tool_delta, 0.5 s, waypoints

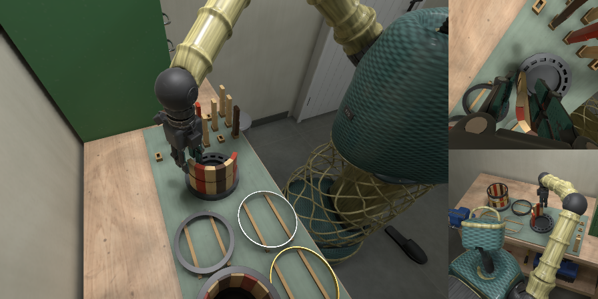R -94 491 383, 0 100 0, 70 0 71, 37. Base. Camera 653, 1 76 65, 100 -1 0

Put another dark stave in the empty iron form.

R529507453500500449499 B500500500
